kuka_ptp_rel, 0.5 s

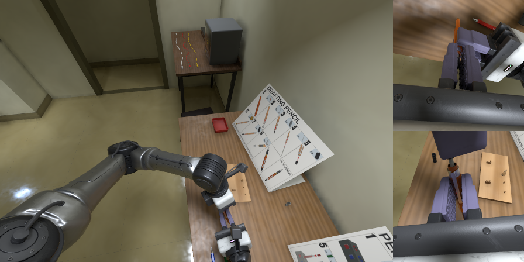R joints 72 20 -127 120 -37 -59 -85, 377 67 136, 58 78 -25, 81 -52 26, 12. L joints 41 36 -54 128 62 -92 51, 388 90 191, 7 -35 -93, -40 -87 30, 8. Torso joints 388. Base. Camera 216 51 751, 46 43 -78, 68 -74 0

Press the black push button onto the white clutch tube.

R: GRIP(0.0)
L: PTP_REL {A1 -0.90, A2 -0.46, A3 -0.93, A4 -1.07, A5 -1.58, A6 1.09, A7 -0.66}
L: GRIP(0.3)
